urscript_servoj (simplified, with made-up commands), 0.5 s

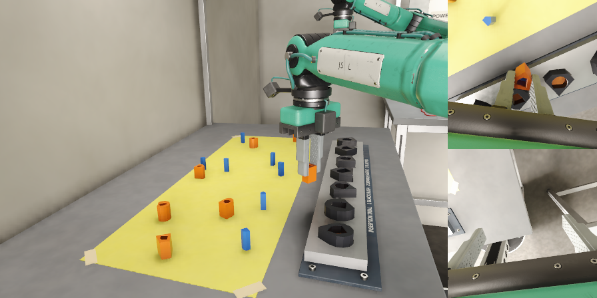R joints 115 65 -88 112 -70 108 -129, 480 -344 267, 0 0 -100, 0 -100 0, 110. L joints 85 80 -80 125 92 -94 13, 436 394 93, 1 -1 -100, -52 -85 0, 21. Torso joints 565. Base. Camera 309 1012 326, 43 -86 -29, -90 -43 -5
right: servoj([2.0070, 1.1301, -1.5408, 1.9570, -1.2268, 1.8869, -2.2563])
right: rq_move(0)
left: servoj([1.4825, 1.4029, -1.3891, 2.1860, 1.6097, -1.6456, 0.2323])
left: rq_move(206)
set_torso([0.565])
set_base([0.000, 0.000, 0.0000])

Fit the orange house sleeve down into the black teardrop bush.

right: servoj([2.0067, 1.1286, -1.5413, 1.9548, -1.2277, 1.8873, -2.2574])
left: servoj([1.4283, 1.7142, -1.3744, 2.1867, 1.6188, -1.5972, 0.8415])
left: rq_move(255)
